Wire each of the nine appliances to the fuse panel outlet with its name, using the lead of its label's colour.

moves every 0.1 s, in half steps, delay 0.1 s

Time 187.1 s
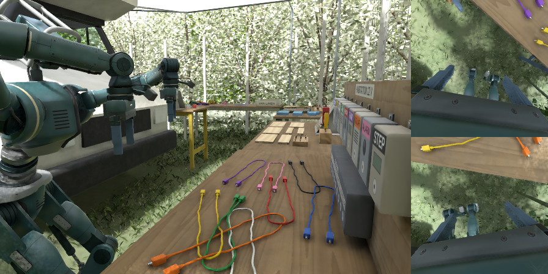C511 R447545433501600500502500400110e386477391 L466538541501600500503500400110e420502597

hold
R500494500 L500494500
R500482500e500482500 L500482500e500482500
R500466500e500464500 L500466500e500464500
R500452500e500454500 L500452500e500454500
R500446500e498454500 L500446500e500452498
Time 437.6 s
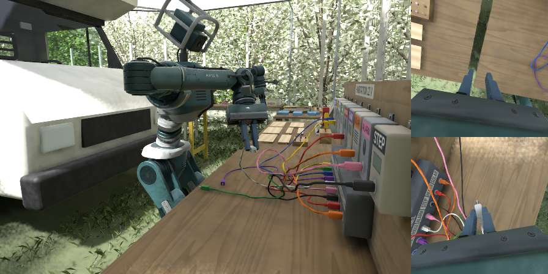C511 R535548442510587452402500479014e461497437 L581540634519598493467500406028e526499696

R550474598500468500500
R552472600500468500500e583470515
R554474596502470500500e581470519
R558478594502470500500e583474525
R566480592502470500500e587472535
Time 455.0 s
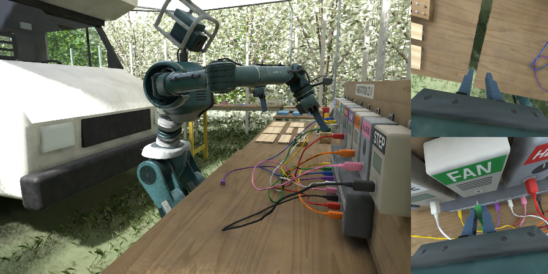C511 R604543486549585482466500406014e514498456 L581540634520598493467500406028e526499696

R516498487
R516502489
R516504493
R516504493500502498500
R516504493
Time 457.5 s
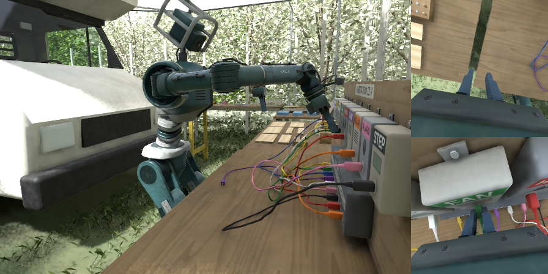C511 R610544482547587483465500406014e517498458 L581540634520598493467500406028e526499696

hold
hold
hold
R498500502500500500514
hold
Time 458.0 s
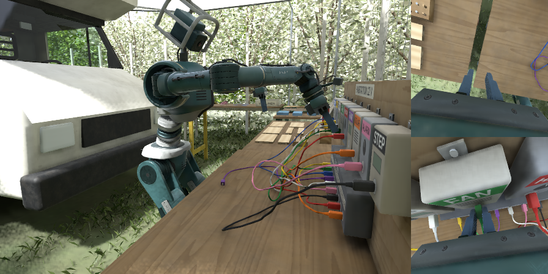C511 R610544482548586482465500406014e516498458 L581540634519598493467500406028e526499696

hold
hold
hold
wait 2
R484484505 L497502478500506498500
R464466507500500502500 L492502450500514498500
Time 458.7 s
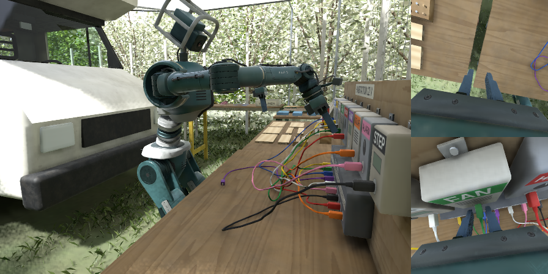C511 R610544483548586482465500406028e515498457 L581540634520598493466500406028e527499696

R434456501502500504500e459472470 L489502422498520496500
R410458492502500506500 L488502404498522494500
R397470480502500510500 L486504394498524494500
R393480472504500512500 L486504392496526494500
R391488466504500512500 L486504392496526496500e583536429
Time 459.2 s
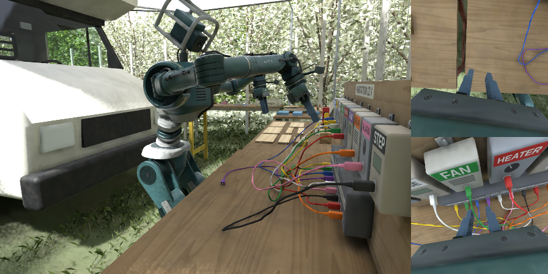C511 R591534481545588483465500406028e504493449 L579540613522597488450501413028e544509687

R390492462504500512500 L484504393496526496500
R392494462504500512500 L480506395496526496500
R392494462504500510500 L476510397494526496500
R392492462502500510500 L468514399494526494500
R392492462502500512500 L462518401496526494500
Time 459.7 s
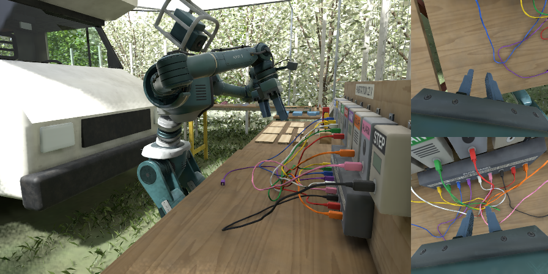C511 R562531471536592487465501406028e479495439 L574542584521595479430500428028e564518665

R392494462504498512500 L454522406496526496500
R392494462504498512500 L448526410494526498500
R390498462504500512500 L441530416494526498500
R395506464504500512500 L439532418494526496500
R409528468502500512500 L439532418492526496500
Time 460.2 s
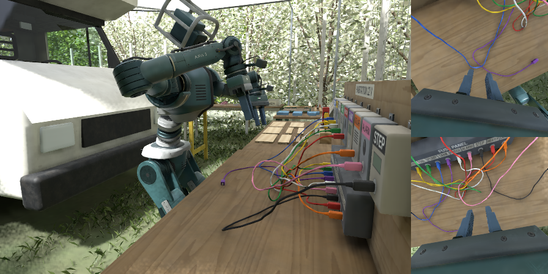C511 R533529461527596491466501406028e451499438 L561549558518594470415500447028e573525641

R427546475502500510500 L437534420494526498500
R457550486502500508500 L437534420494526498500
R484542495502500506500 L437532420494526498500
R498524500 L437532420492526498500e489516428
R500506500 L437532420492526498500
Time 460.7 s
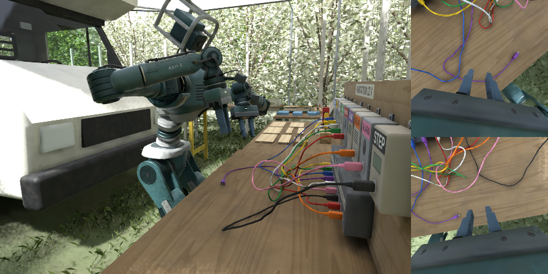C511 R517540455520598493466500406028e434503443 L544558535513591461405500470028e572533618

L437532420494526500500
L437534420494526500500
L437536420492526500500
L439536424492526500500
L445542432494524500500
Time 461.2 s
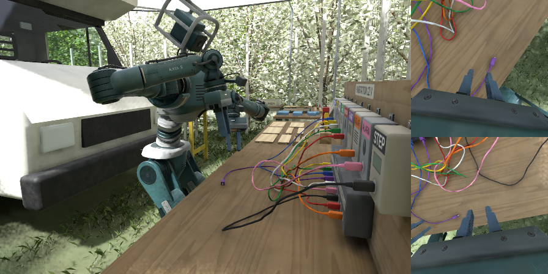C511 R517541455520598493466500406028e434503443 L527568513503589454400500494028e566537599

L454548442494522500500
L471546465496516500500
L487536484496510502500
L498520496498506502500
hold
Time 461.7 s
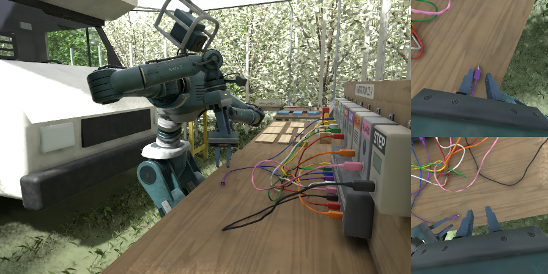C511 R517540455520598493466500406028e434503443 L517579500494587451401500512028e559542591

hold
hold
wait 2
L500538500
L500570500500502500500
L500570500
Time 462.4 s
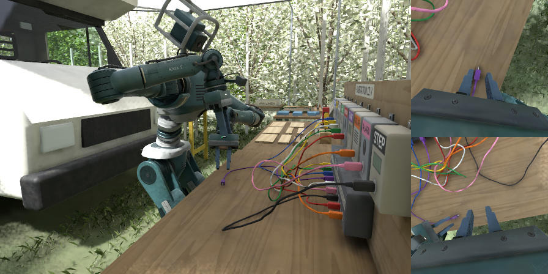C511 R517540455520598493466500406028e434503443 L517583500494587451401500513028e559544591

L500550500e492514506
L498528500
hold
hold
L500504500500500500472
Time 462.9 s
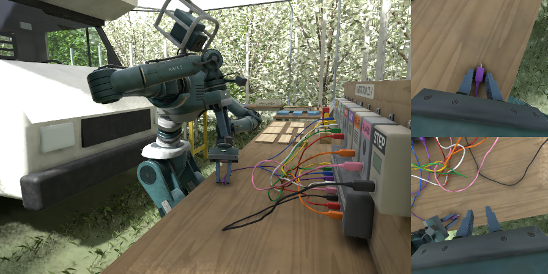C511 R517540456520598493466500406028e434503443 L517594500493587450401500514028e557548593

hold
hold
L494504500
hold
hold
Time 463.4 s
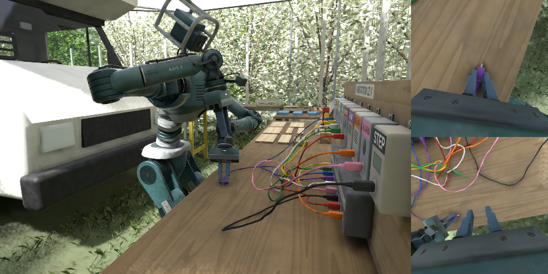C511 R517540455520598493466500406028e434503443 L518594500494586450401501513014e557548593

hold
L500484502
L506460504502498502500
L522440509500482500500
L537434517500466500500
L549432520498454500500
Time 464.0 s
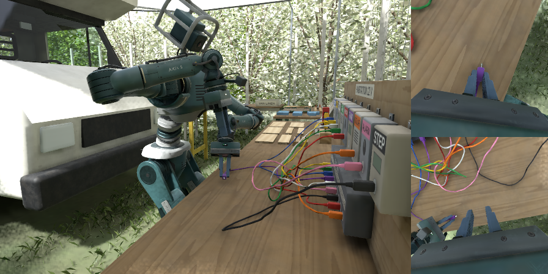C511 R517541455520598493466500406028e434503443 L519587501496587450400500508014e559545594

L553434520498450500500
L553438522500448500500
L553440524500448500500
L553442524500450498500e510478492
L553442524500450498500
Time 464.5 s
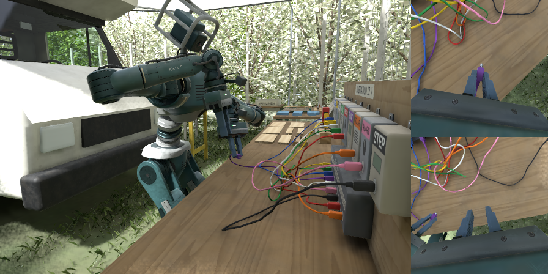C511 R517540455520598493466500406028e434503443 L533569508518586452407499463014e561542595

L553440526500448498500
L553440526500448498500e513464485
L553442526500450498500e524442487
L553442528500450498500e528428491
L547446526500452500500e526426493
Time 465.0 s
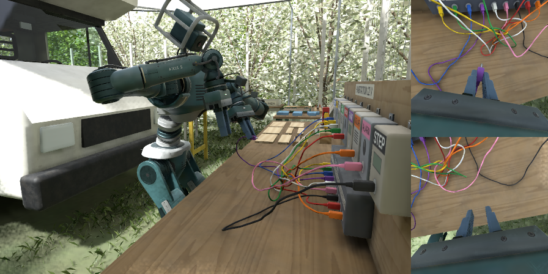C511 R517541455520598493466500406028e434503443 L549551516542585468439500421014e567528591

L543452524500458500500e520430495
L533462519500468498500e512446496
L520476511500478500500e508464500
L510488506
hold
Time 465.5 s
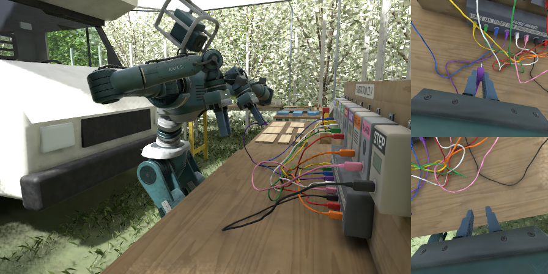C511 R517540455520598493466500406028e434503443 L557541521550585481465500406014e570516591

L500500500500500498500
hold
hold
hold
B500498499
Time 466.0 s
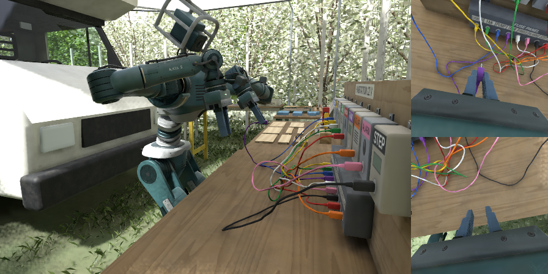C511 R517540455520598493466500406028e434503443 L558540521550584482466500406014e570516591

B500494499
B500490500
B500486500
B500483500
B500479500
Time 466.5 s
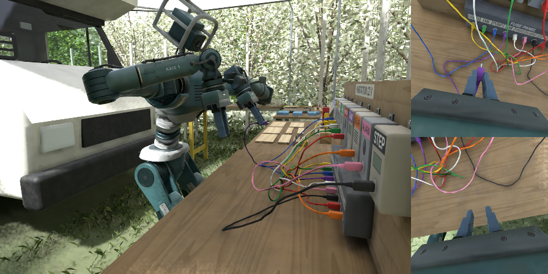C511 R515540451520598493466500406028e433503439 L556540516550584482466500406014e569516587

B500476501
B500472500
B500470500
B500468500
B500466500
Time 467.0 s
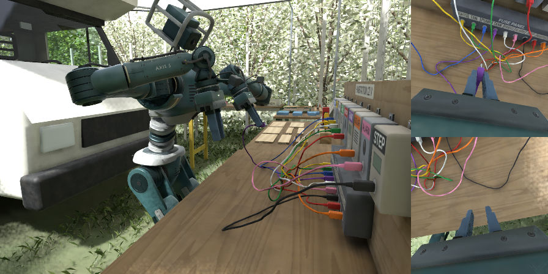C511 R510540437520598493466500406028e428503426 L551540503550584482466500406014e564516574

B500464500
B500463501
B500462501
B499462500
B499462500
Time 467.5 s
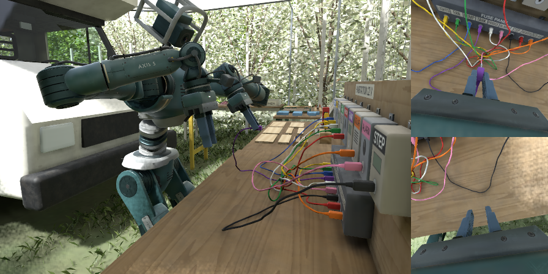C511 R504540418520598493466500406028e422503407 L545540484550584482466500406014e558516555

B500463500
B500464500
B500464500
B500466500
B500469500
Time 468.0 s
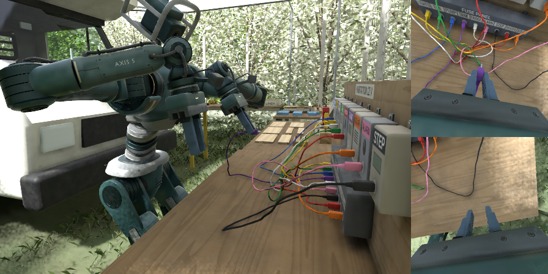C511 R497540399520598493466500406028e415503388 L538540465550584482466500406014e551516536

B500471500
B500474500
B500477500
B500480501
B500483501
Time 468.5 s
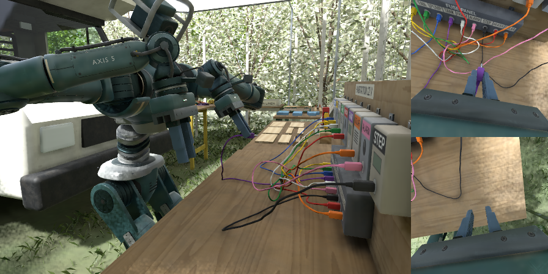C511 R492541385520598493466500406028e410503372 L533540450550584482466500406014e545516520

B500487500
B500491500
hold
hold
hold
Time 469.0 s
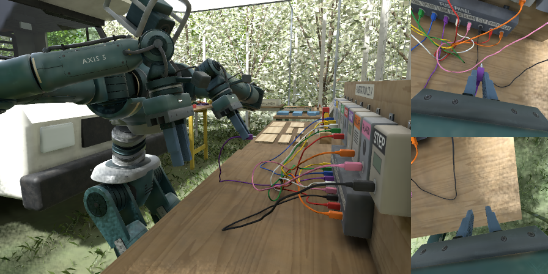C511 R491541381520598493466500406028e409503368 L532540446550584482466500406014e544516516

L522494495e506482508
L545488486e515456517
L573482479e517436523
L593478472e515428523
Re500498500 L603476470e509446518
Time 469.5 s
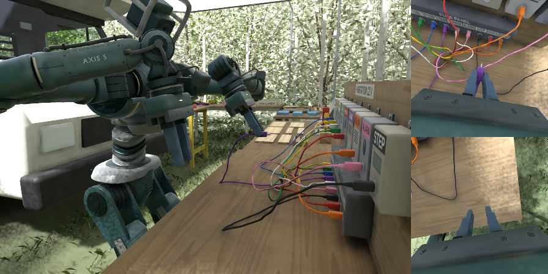C511 R491540381520598493466500406028e409503368 L544537443550584482467500406014e546508519

L607480470e502474506
L607494470e498494494
L605510470
L595528472
L581540477
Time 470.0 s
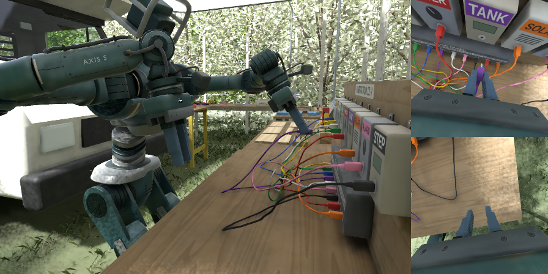C511 R491540381520598493466500406028e409504368 L573536436550585482467500406014e547501520

L557538484
L534530491500500500500
L516516495
hold
hold
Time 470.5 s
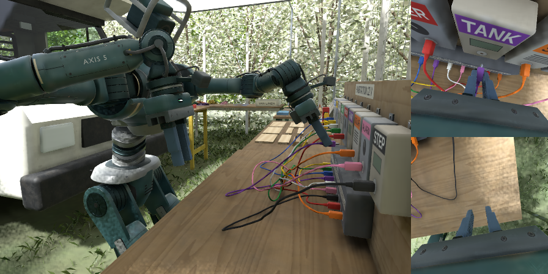C511 R491540381520598493466500406028e409503368 L584543433550585482467500406014e545505516

hold
hold
L508496500
L520492497500502502500
L526494497
L524498495500500502500
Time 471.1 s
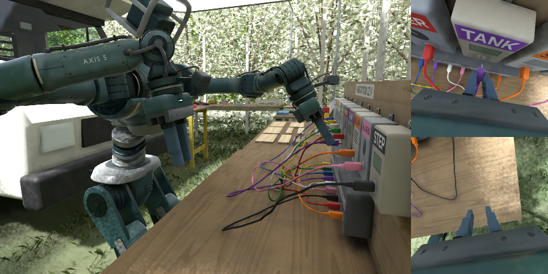C511 R491540381520598493466500406028e409503368 L587542432549585482466500406014e545504516

L520502495
L516504493
L514504493
L518504493
L518504493
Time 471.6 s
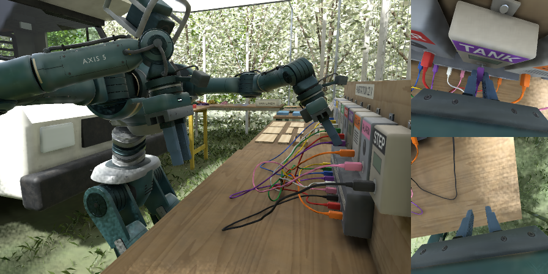C511 R491540381520598493466500406028e409503368 L590542432548586483466500406014e543504513

hold
hold
L516504491498502492500
L522504491496502488500
L524506489493502486500
L522506489494500488500
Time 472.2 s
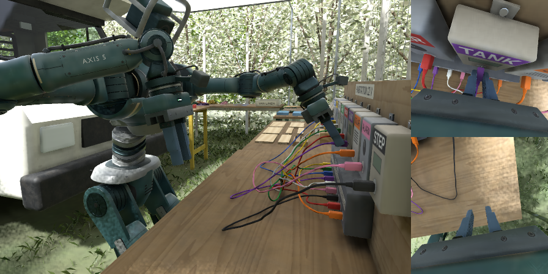C511 R491540381520598493466500406028e409503368 L592543431551584482466501406014e543505512

L520504491496500494500
L520504491498500500500
L522502491500500506500
L520502491502502508500
L520502491500502504500
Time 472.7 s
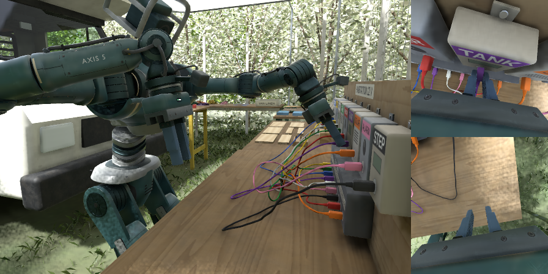C511 R491540381520598493466500406028e409503368 L592543431549585483467500406014e543505511

hold
hold
L508502496
L498502500
L496500500
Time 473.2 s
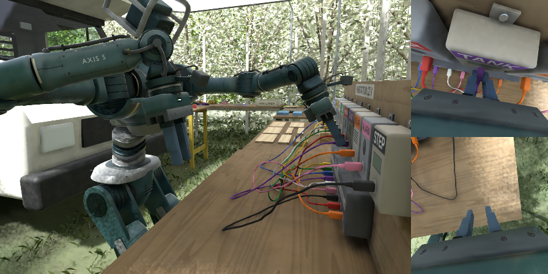C511 R491540381520598493466500406028e409503368 L592543431546587484466500406014e542504510

hold
hold
hold
L496500498500500500514
L498500498
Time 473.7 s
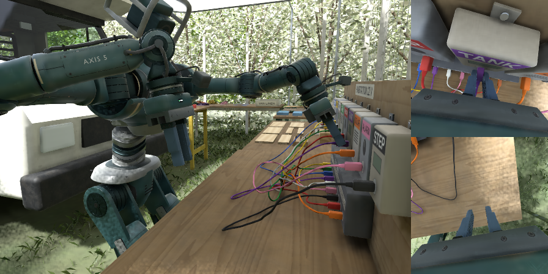C511 R491540381520598493466500406028e409503368 L592543431547586483466500406014e543505512

hold
hold
hold
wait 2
L486484509
L471468519
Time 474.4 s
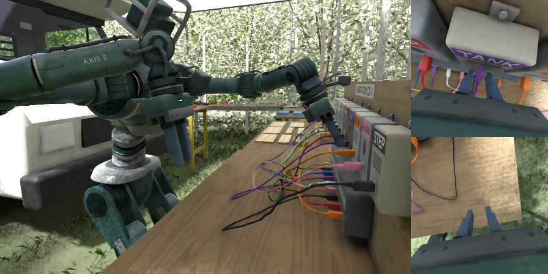C511 R491540381520598493466500406028e409503368 L592543431547586483466500406028e543505512

L460460546500500502500
L455464574502500504500e533486577
L460476594502500506500e529490589
L468492603504500508500e528504595
L474504605504500510500e520510595
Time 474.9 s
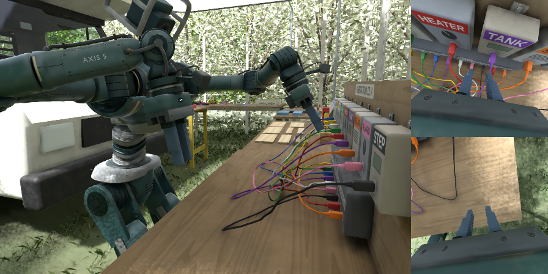C511 R491540381520598493466500406028e408502368 L581534446546587483466500406028e550502528

L476504607504500510500
L478506607504500508500
L478506607502498508500
L478508607502498510500
L478506607504500510500
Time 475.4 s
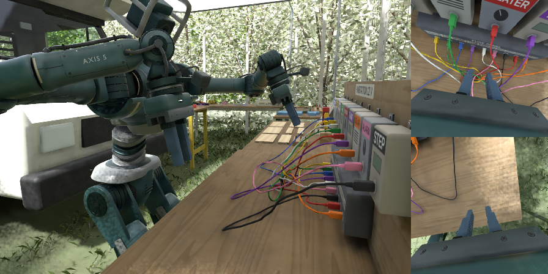C511 R491540381520598493466500406028e409503368 L575535474539591485466500406028e552505555

L478506607504500508500
L478506605504500508500e470498601
L478508607504500508500
L478506607504500508500
L478506605504500508500
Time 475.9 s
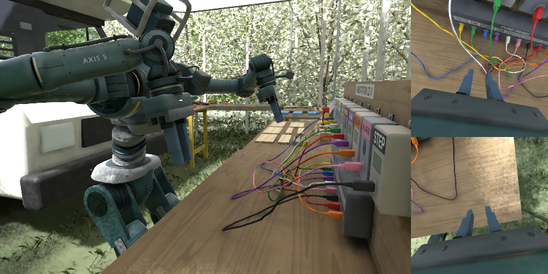C511 R491540381520598493466500406028e409503368 L568537503533594488466500406028e545506582

L478506605502500508500
L478506605502500508500
L478506607504498508500
L478506605504498508500
L478504603502500508500
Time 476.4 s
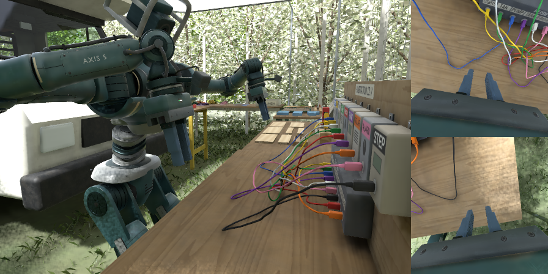C511 R491540381520598493466500406028e409503368 L561538535526596491466500406028e521505611

L480504599502500508500
L482504591504500508500
L485504567
L492502544502500504500
L495502522
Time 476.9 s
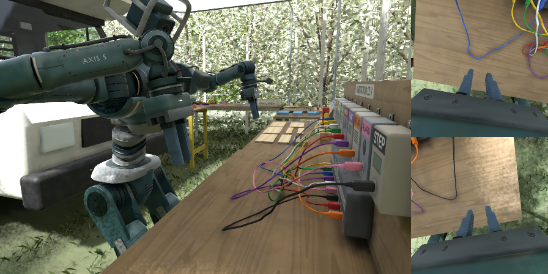C511 R491540381520598493466500406028e409503368 L556539557521598492466500406028e502501621

hold
L500500500
hold
hold
R522498501500500498500
R546494500498500494500
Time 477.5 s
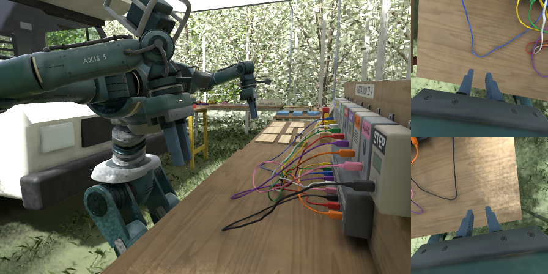C511 R491540381520598493466500406028e409503368 L555540560519598493466500406028e500500622

R574492499498500492500
R594488500496500490500
R604488502496500488500
R608486502496500488500
R608486502495500486500
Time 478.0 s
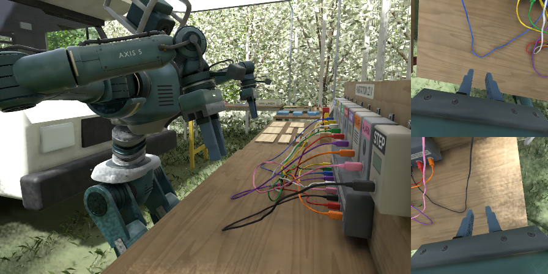C511 R512538381527596490466500406028e427500363 L555540560519598493466500406028e500500622

R606486502495500486500
R606486502496500488500e582486505
R606486500496500488500
R606486500495500486500
R604490500495500486500
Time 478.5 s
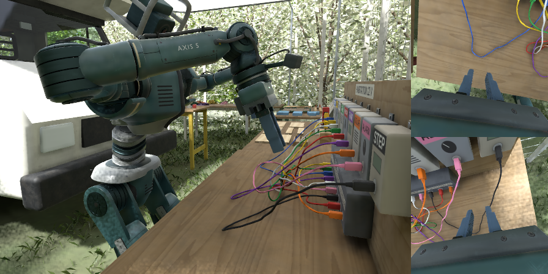C511 R541534382537592487466500406028e451498364 L555540560519598493466500406028e500501622

R598496500496500488500
R588502501496500490500
R558512500496500492500
R528518499498500494500
R510514498
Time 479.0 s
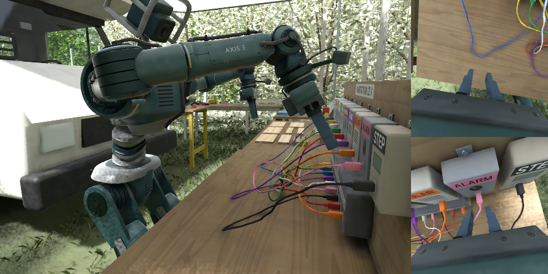C511 R565534383545588484466500406028e469498369 L555540560519598493466500406028e500500622

R502506500500500498500
hold
hold
hold
R502504498
